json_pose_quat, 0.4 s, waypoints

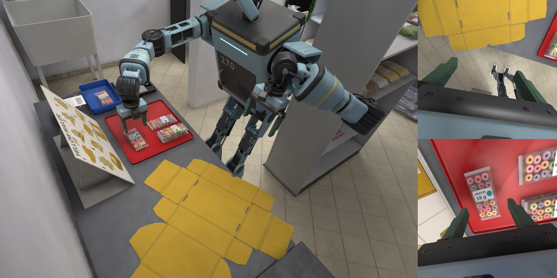R 602 -66 946, 0 0 -100, -100 7 0, 75. L 337 356 1156, 21 -1 -98, -1 -100 1, 110. Base. Camera 916 718 1734, -48 -50 -72, -77 63 9
{"right": {"position": [0.602, -0.066, 0.946], "rotation": [0.002, -0.683, 0.731, 0.001], "gripper": 0.075}, "left": {"position": [0.337, 0.356, 1.156], "rotation": [0.005, 0.995, -0.003, 0.104], "gripper": 0.110}, "base": [0.000, 0.000, 0.000]}

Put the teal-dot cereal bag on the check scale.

{"right": {"position": [0.611, -0.059, 0.880], "rotation": [0.002, -0.684, 0.729, 0.000]}}
